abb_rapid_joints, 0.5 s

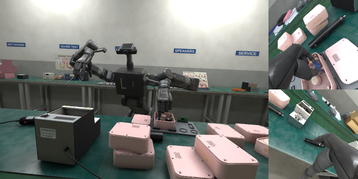R joints 136 36 -85 97 86 -85 53, 570 -113 234, 0 0 -100, 98 18 0, 96, tips 15 -12 123, 21 106 124, 4 106 125, -13 107 122, -28 104 102. L joints 107 69 -77 106 65 -76 48, 586 357 68, 1 0 -100, -99 -17 -1, 9, tips 15 -29 125, 16 -62 125, 6 -44 74, -10 -40 66, -21 -39 59. Torso joints 102. Base. Camera 1221 432 303, -93 -32 -17, -33 94 5
T_ROB_R: MoveAbsJ [135.7,36.2,-85.1,97.3,86.2,-85.4,52.6], vmax, fine, tool0;
T_ROB_R: g_MoveTo 96.0;
T_ROB_R: Set_thumb [15.0,-12.1,123.1];
T_ROB_R: Set_index [21.1,105.7,124.2];
T_ROB_R: Set_middle [4.0,106.4,125.3];
T_ROB_R: Set_ring [-12.5,106.7,121.6];
T_ROB_R: Set_little [-28.2,104.4,102.2];
T_ROB_L: MoveAbsJ [106.7,68.8,-77.3,106.4,65.5,-75.7,48.3], vmax, fine, tool0;
T_ROB_L: g_MoveTo 8.5;
T_ROB_L: Set_thumb [15.0,-29.2,124.5];
T_ROB_L: Set_index [15.8,-61.7,124.7];
T_ROB_L: Set_middle [6.2,-43.8,74.1];
T_ROB_L: Set_ring [-9.7,-40.0,66.0];
T_ROB_L: Set_little [-21.2,-39.3,59.3];
Set_torso [102.1];
Set_base [0.0,0.0,0.0];

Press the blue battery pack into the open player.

T_ROB_R: MoveAbsJ [135.9,35.8,-85.0,96.7,86.3,-85.6,52.3], vmax, fine, tool0;
T_ROB_R: Set_thumb [14.9,-12.0,123.1];
T_ROB_R: Set_index [21.1,105.6,124.2];
T_ROB_R: Set_middle [3.9,106.3,125.3];
T_ROB_R: Set_ring [-12.6,106.7,121.6];
T_ROB_R: Set_little [-28.2,104.3,102.2];
T_ROB_L: MoveAbsJ [104.7,69.3,-78.2,106.5,64.3,-73.9,48.7], vmax, fine, tool0;
T_ROB_L: g_MoveTo 9.0;
T_ROB_L: Set_thumb [14.7,-30.6,124.2];
T_ROB_L: Set_index [14.3,-65.3,126.2];
T_ROB_L: Set_middle [6.1,-43.7,74.7];
T_ROB_L: Set_ring [-10.1,-40.0,66.6];
T_ROB_L: Set_little [-20.6,-39.4,59.0];
Set_torso [100.6];
Set_base [0.1,0.0,0.0];
